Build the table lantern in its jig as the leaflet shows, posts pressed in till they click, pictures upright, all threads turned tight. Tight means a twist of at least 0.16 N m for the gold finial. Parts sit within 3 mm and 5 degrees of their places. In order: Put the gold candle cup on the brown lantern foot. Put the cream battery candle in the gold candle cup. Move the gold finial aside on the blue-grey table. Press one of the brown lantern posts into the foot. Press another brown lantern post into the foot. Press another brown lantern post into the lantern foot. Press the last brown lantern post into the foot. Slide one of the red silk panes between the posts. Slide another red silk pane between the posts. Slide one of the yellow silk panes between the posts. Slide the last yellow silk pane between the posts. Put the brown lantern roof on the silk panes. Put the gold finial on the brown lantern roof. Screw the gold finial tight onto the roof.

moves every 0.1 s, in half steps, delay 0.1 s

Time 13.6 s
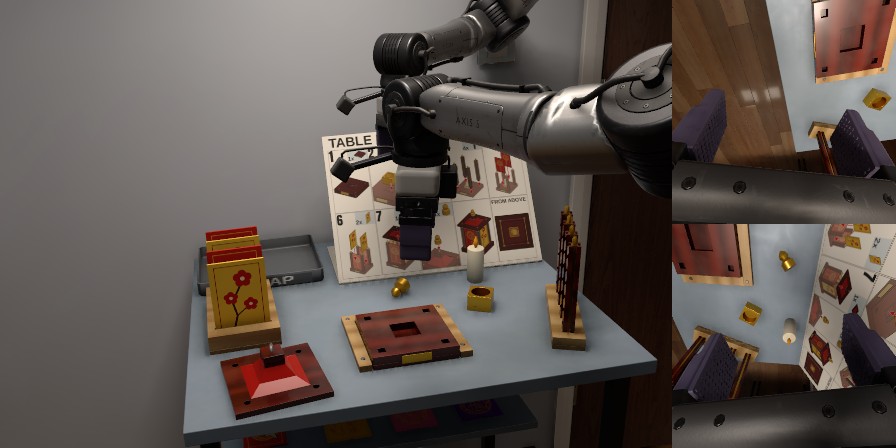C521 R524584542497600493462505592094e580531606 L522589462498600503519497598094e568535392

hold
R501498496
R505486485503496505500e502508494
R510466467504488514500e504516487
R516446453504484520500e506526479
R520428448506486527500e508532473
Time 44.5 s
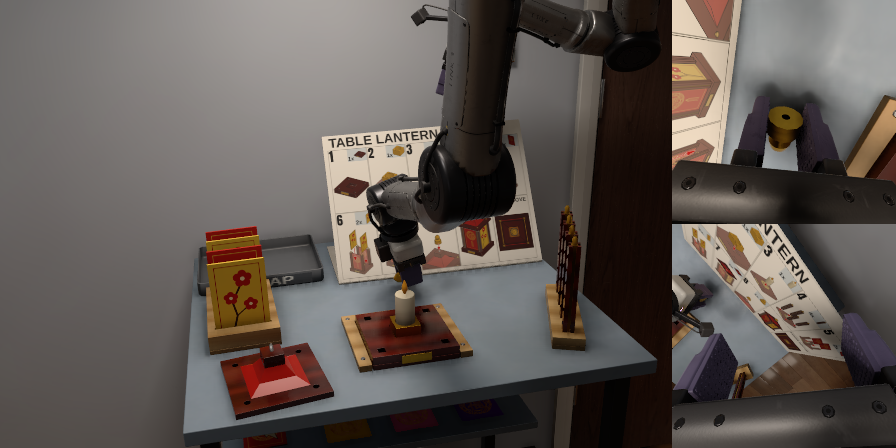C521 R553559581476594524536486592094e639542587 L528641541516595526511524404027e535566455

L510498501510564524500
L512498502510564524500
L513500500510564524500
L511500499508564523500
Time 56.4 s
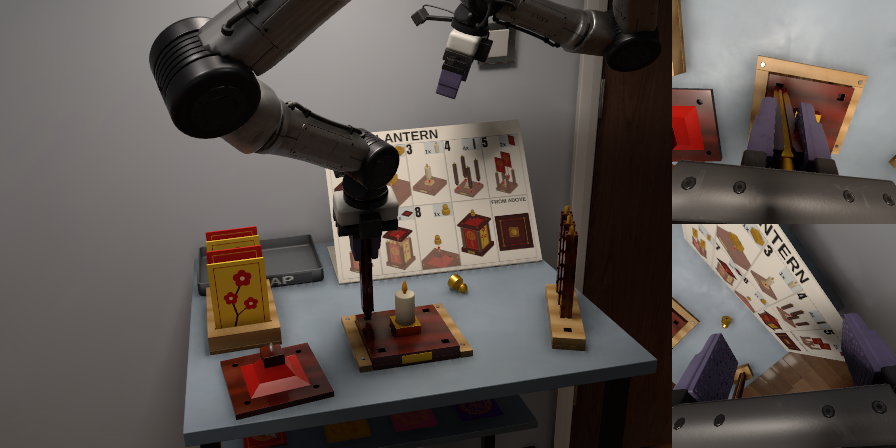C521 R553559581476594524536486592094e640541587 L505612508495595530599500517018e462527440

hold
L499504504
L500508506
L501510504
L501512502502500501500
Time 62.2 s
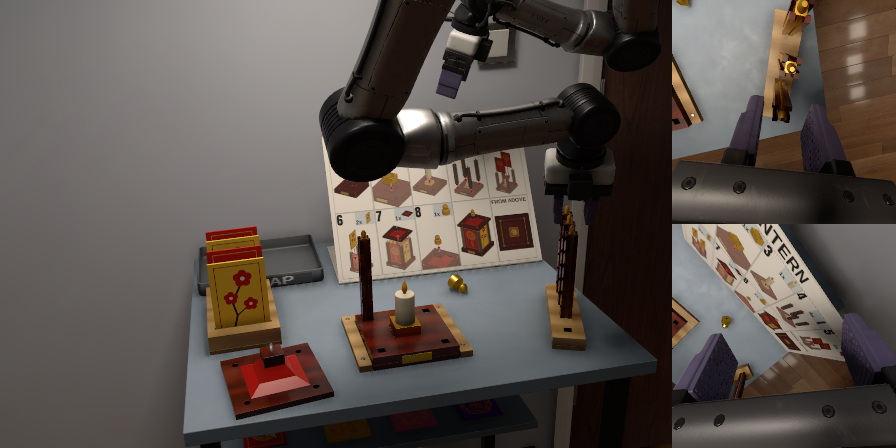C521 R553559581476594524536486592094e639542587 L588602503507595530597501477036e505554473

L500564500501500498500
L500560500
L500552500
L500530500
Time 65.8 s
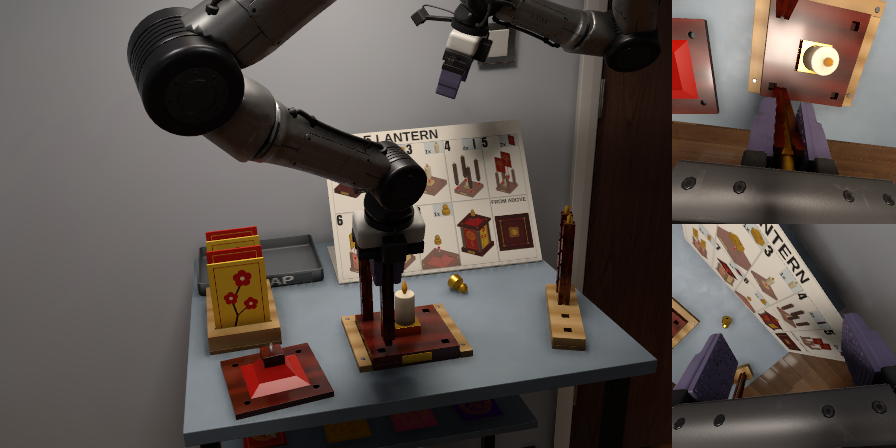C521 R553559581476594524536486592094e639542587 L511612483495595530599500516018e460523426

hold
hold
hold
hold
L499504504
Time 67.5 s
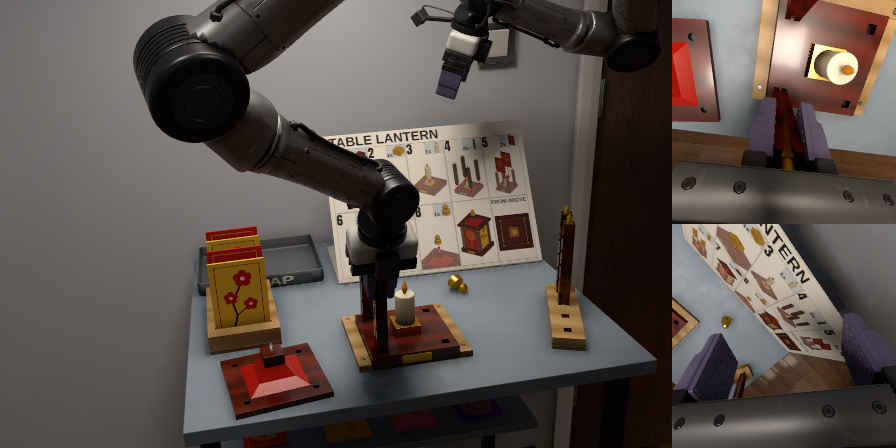C521 R553559581476594524536486592094e639542587 L509617483494595531599500517018e461525426

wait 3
L500498500
L500500500500500500518
hold
hold
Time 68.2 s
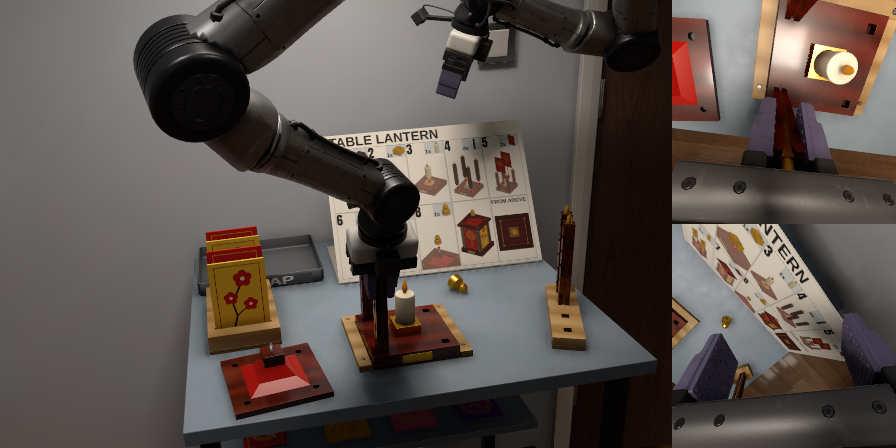C521 R553559581476594524536486592094e639542587 L510617483494595530598500517018e461525427

hold
hold
hold
hold
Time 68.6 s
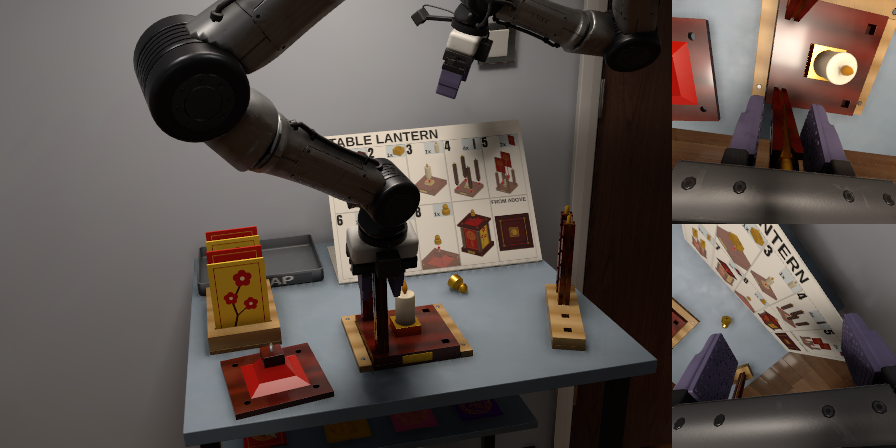C521 R553559581476594524536486592094e639542587 L510617483494595530599500517036e461525427

hold
L500474500
L500444500
L498422499
L504416501
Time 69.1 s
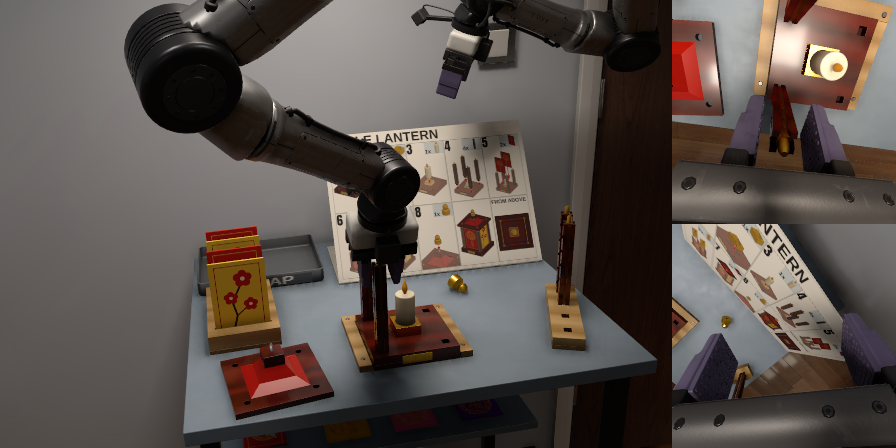C521 R553559581476594524536486592094e639542587 L509607483494595530599500517036e459520425

L520416508501502498500
L539422516501506498500
L563440527500510500500
L582460533500512500500
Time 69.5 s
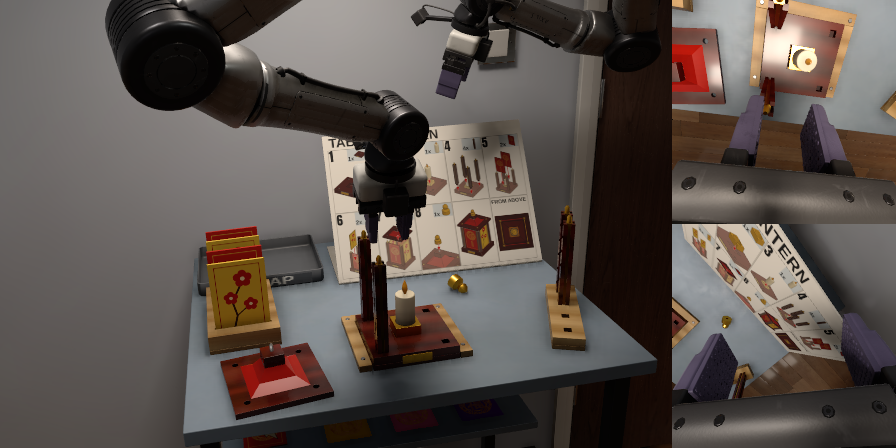C521 R553559581476594524536486592094e639542587 L517592486496595531599500513036e456517428

L597478538500514500500
L599490538500514500500
L601500541500514500500
L602506541500514500500
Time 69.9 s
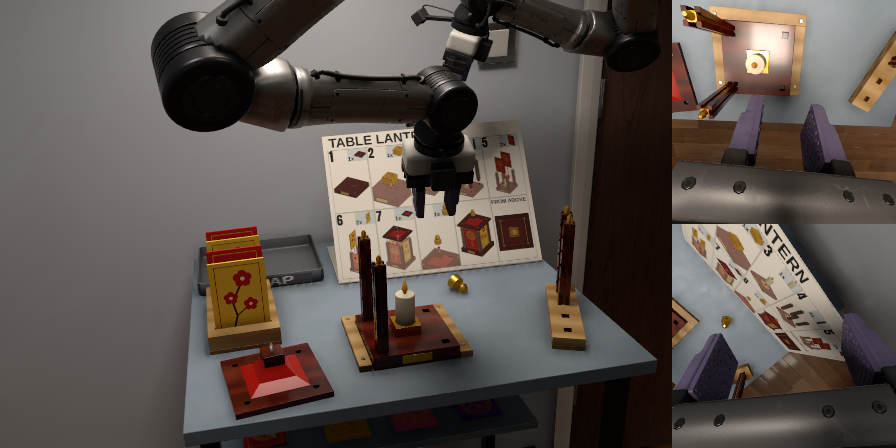C521 R553559581476594524536486592094e639542587 L534589493499595531600500505036e461526442

L605510540500514500500
L605512540500514500500
L603514539500514500500
L601516539500514500500
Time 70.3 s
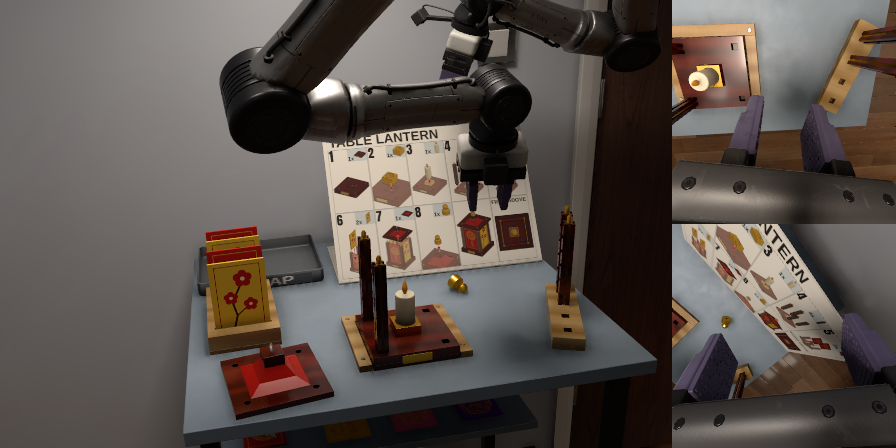C521 R553559581476594524536486592094e639542587 L559591502502595531600500493036e480541465

L597516538500514500500
L595516537501514498500
L592516536501514498500
L588518533500514500500
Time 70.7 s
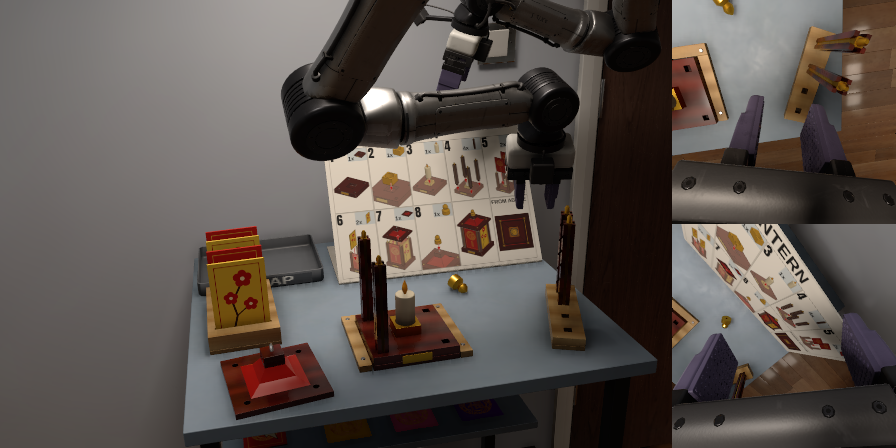C521 R553559581476594524536486592094e639542587 L579595510505595530599500483036e497547478

L574520526500510500500
L554520521500508500500
L526514510
hold
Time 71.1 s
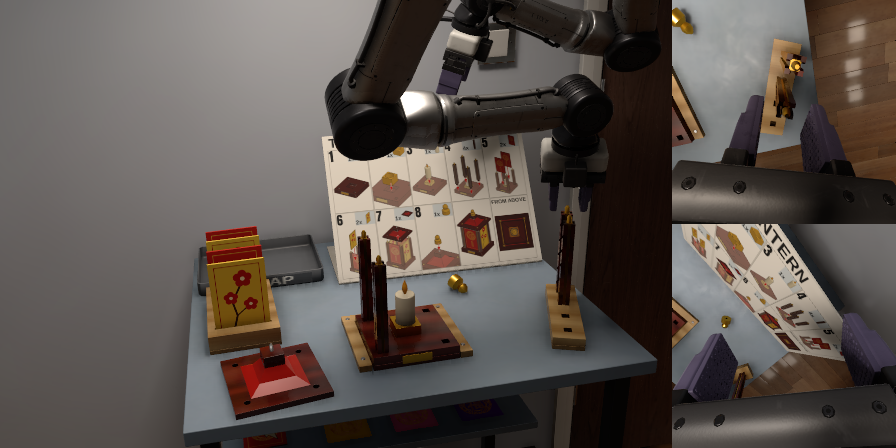C521 R553559581476594524536486592094e639542587 L591599515507595530597500477036e508549484

L500500500
hold
L500504500
L501524498
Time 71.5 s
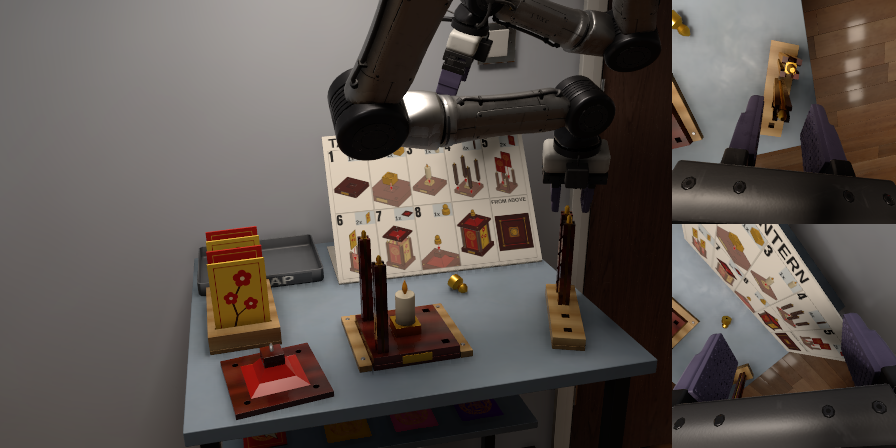C521 R553559581476594524536486592094e639542587 L591599515507595530597500477036e508549484

L501546498501500498500
L501560498
L500564500
L500562500
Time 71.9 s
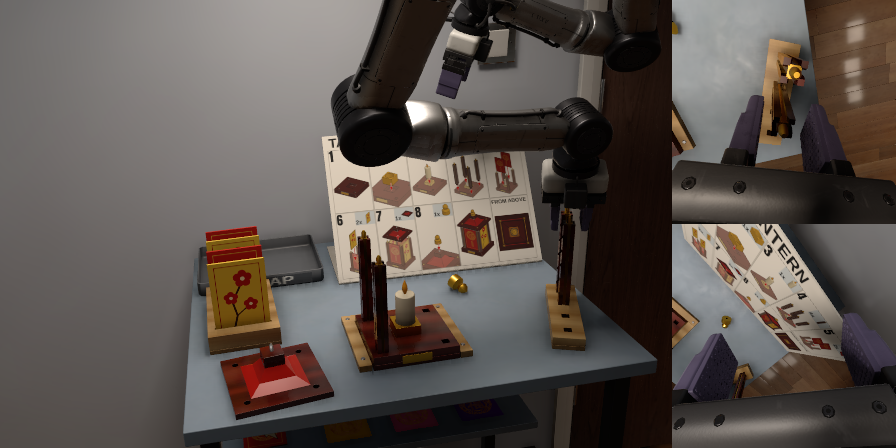C521 R553559581476594524536486592094e639542587 L591610514508595530597499477036e509551481

L501552498
L499530498
hold
hold
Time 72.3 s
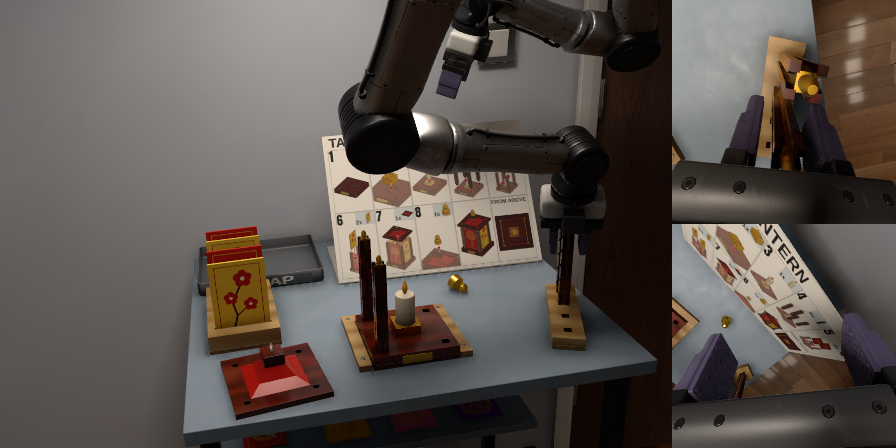C521 R553559581476594524536486592094e639542587 L591617514508595530597499477036e511553480

L502500501502500501464
hold
L500500500500500500500
hold
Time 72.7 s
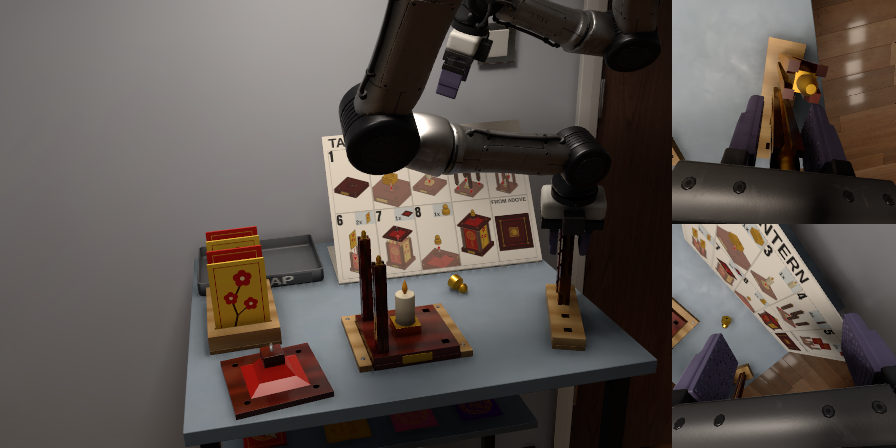C521 R553559581476594524536486592094e639542587 L591617514508595531597500477032e511553479

hold
hold
hold
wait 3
L496476501
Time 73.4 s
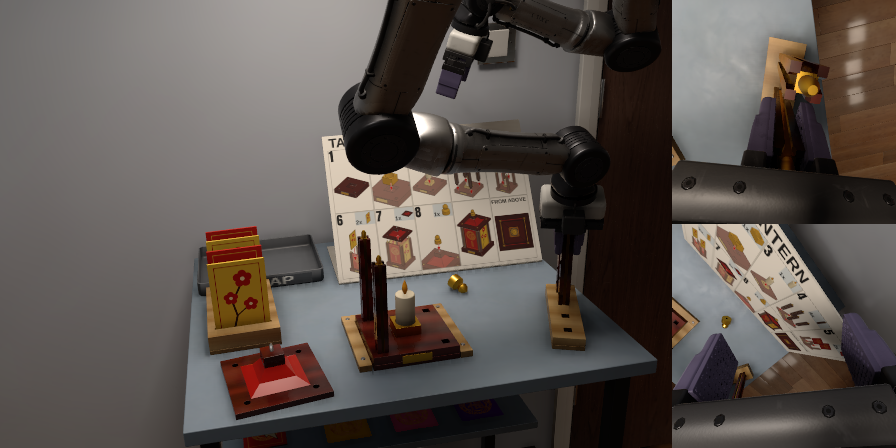C521 R553559581476594524536486592094e639542587 L591617514508595531597500477018e511553479

L485456500500498500500
L454460499500492500500
L421480497500484500500
L403494496500480500500
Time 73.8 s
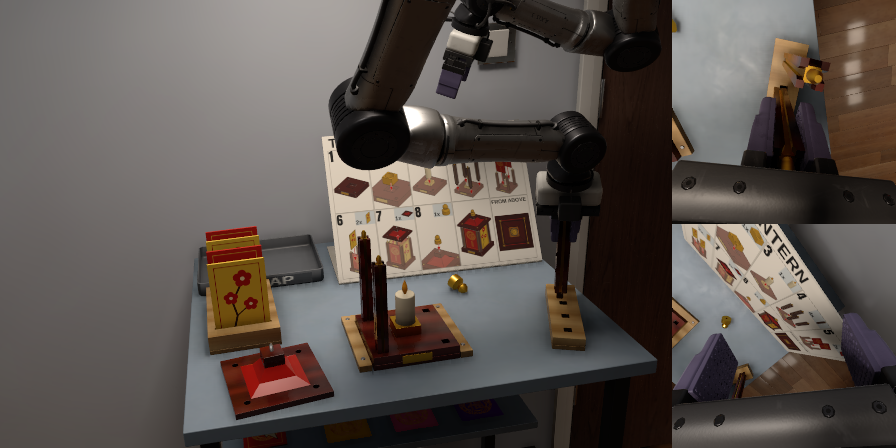C521 R553559581476594524536486592094e639542587 L587611514507595531598499480018e506551480

L398500499499480502500e428482455
L396502498499480502500
L394504497500480500500
L392506497500480500500
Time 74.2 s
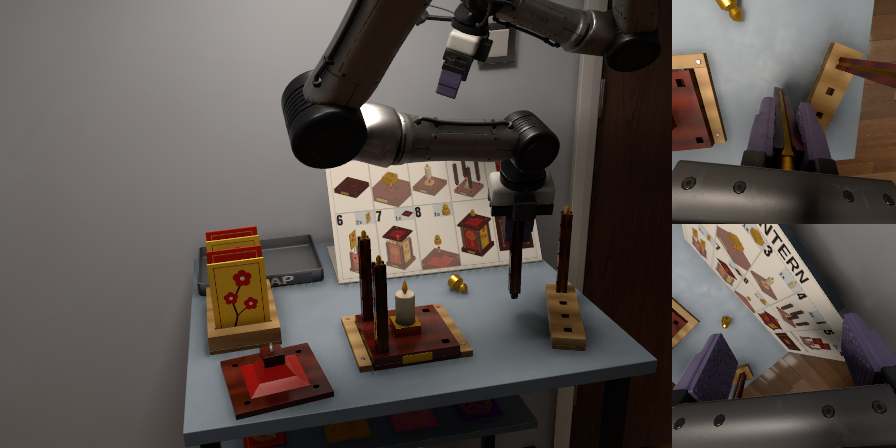C521 R553559581476594524536486592094e640542587 L564610513502595531600500496018e487545469

L394506497500480500500
L397506496500480500500
L401506497500480500500
L418506496500484500500
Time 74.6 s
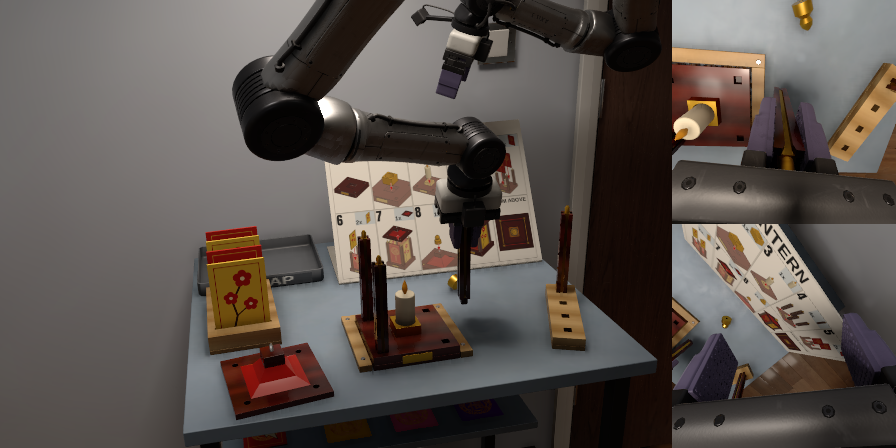C521 R553559581476594524536486592094e640542587 L542612513497595531599499510018e475539459

L438504498499488502500
L467502498
hold
hold
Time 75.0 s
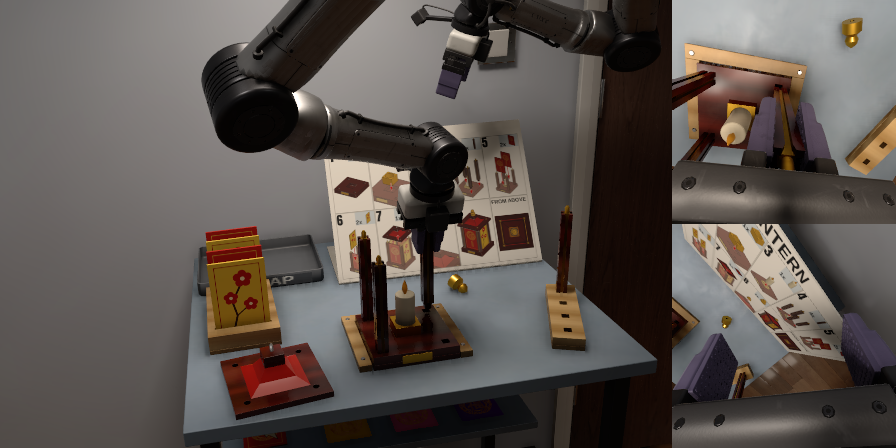C521 R553559581476594524536486592094e639542587 L531612512495595531599500517018e471536455

hold
L499504502
L500508506
L501510504500498500500
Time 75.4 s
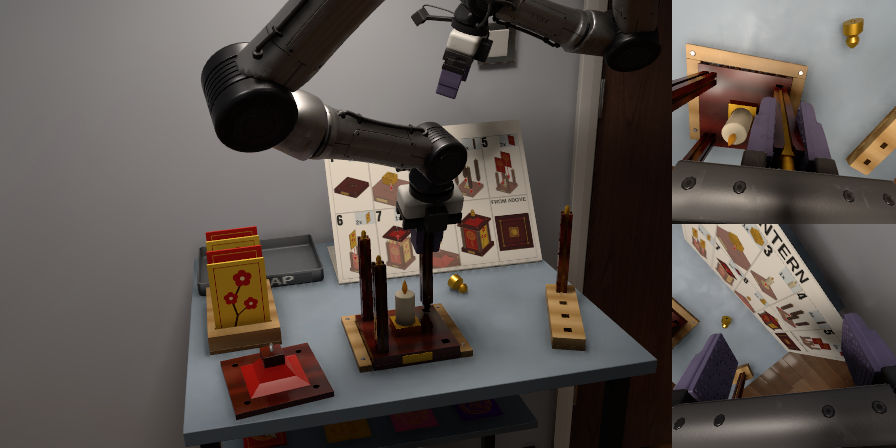C521 R553559581476594524536486592094e639542587 L531613513494595531599500517018e472536456

L501510502
L500516500
L500522500
L501526502
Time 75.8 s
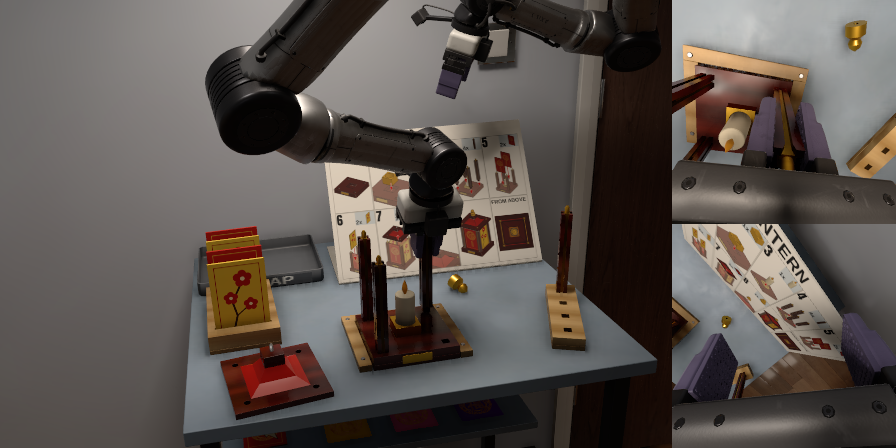C521 R553559581476594524536486592094e639542587 L531616513494595530598500518018e473538456

L499524504
L501522504
L501518502500500500500
L500510500
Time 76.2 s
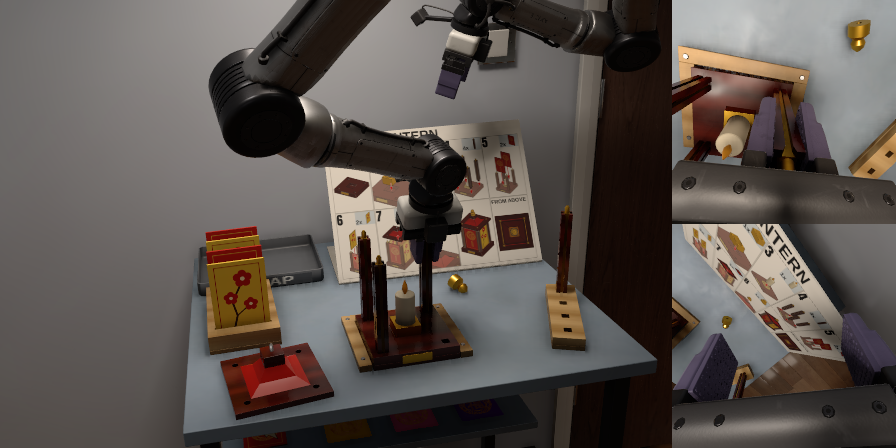C521 R552559581476594524536486592094e640541587 L531617513494595531598500518018e474538456

L500500500
L500496500
hold
hold
hold
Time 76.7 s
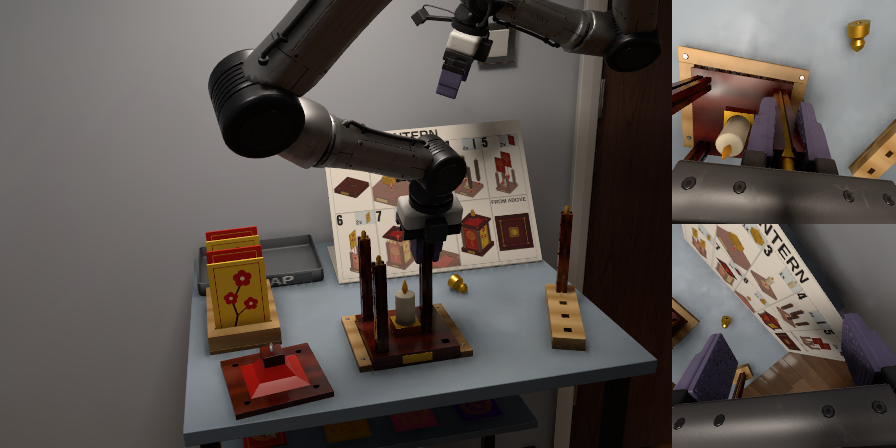C521 R553559581476594524536486592094e639542587 L531617513494595531598500518018e473538456

L500498500
L500500500500500500518
hold
L500502500
hold
L500502500
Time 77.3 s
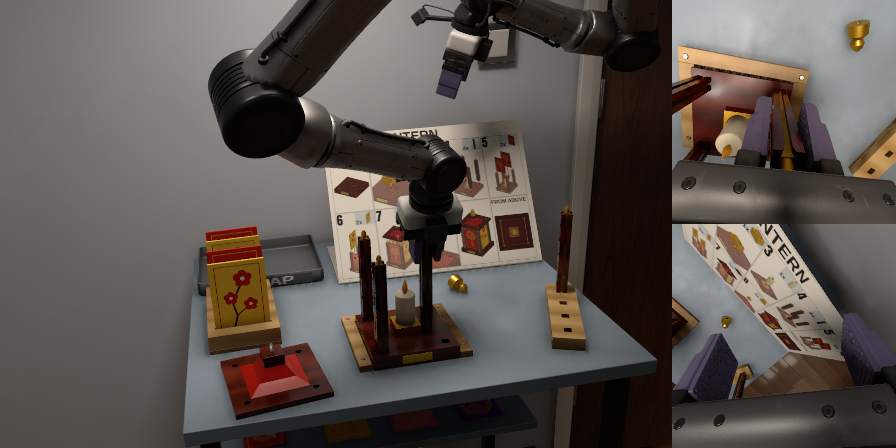C521 R553559581476594524536486592094e639541587 L531617513495595531598500518033e473538456

hold
hold
hold
L500474500
L500446500
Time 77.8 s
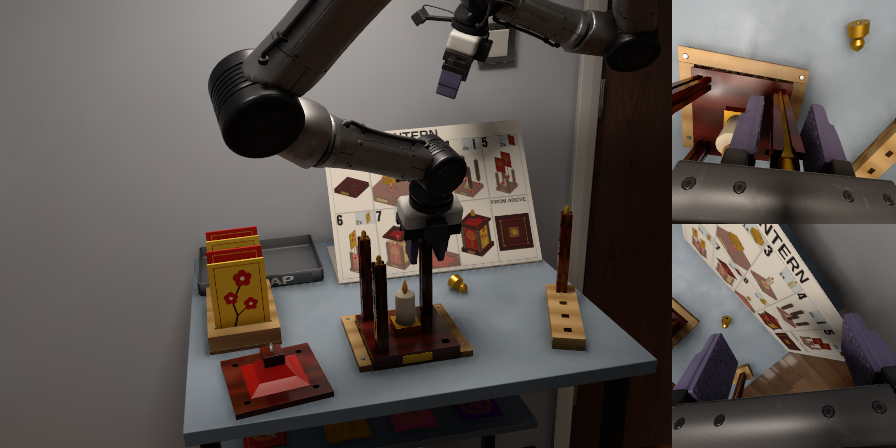C521 R553559581476594524536486592094e639542587 L531617513494595531598500518036e473538456

L499424502
L502414501
L516414503500502500500
L536420507500506500500
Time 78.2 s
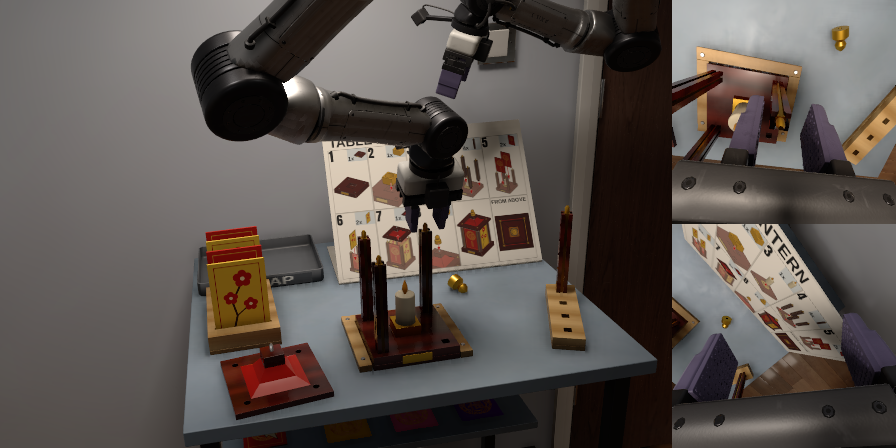C521 R553559581476594524536486592094e639542587 L532598513495595531598500517036e468531457

L565438513500512500500
L587460518500516500500
L600482522500520500500
L606498522500520500500
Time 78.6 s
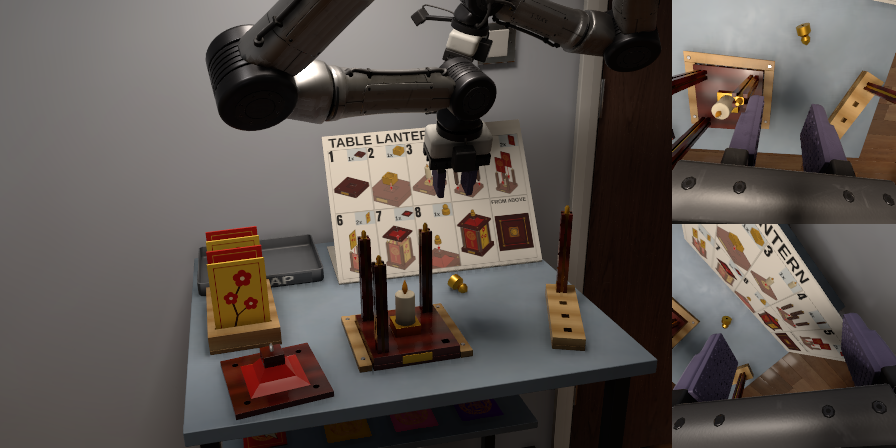C521 R553559581476594524536486592094e639542587 L548589517498595532600500507036e475534470

L608510522500520500500
L611516521500520500500
L607518520500520500500
L604520521500520500500
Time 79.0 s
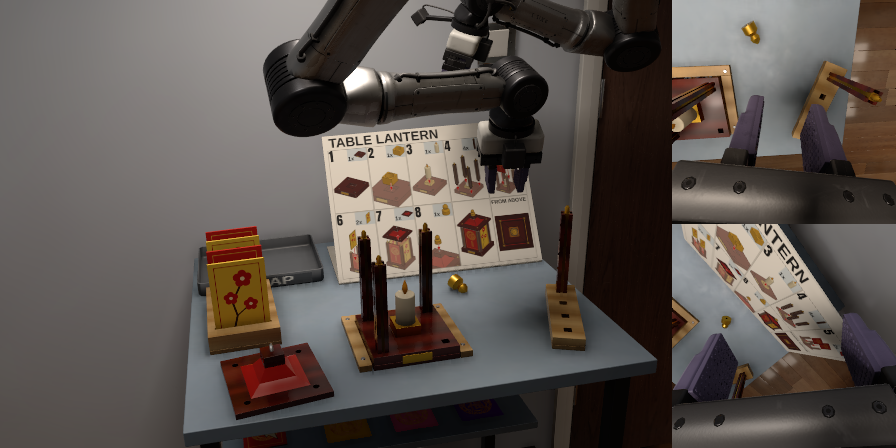C521 R553559581476594524536486592094e639542587 L568591521502595532600500494036e487539481

L601522520500520500500
L593522518501518498500
L577524515501514498500e567518520
L555524510500510500500
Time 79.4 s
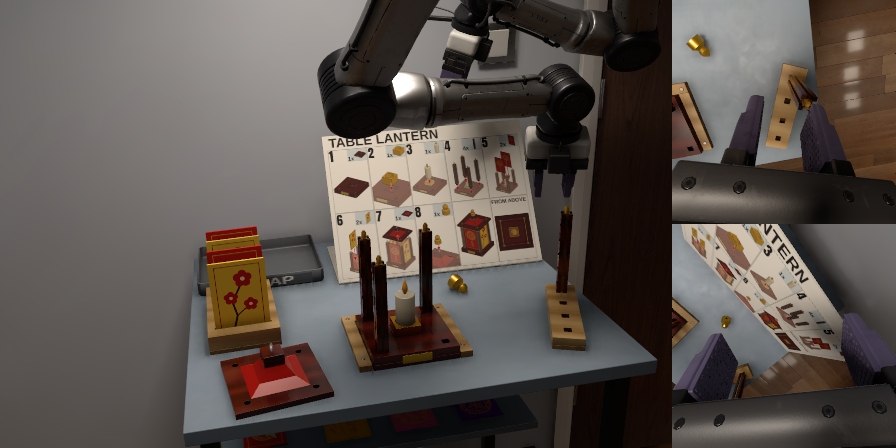C521 R553559581476594524536486592094e639542587 L590596525507595531598500480036e508544491

L530516505
hold
hold
hold
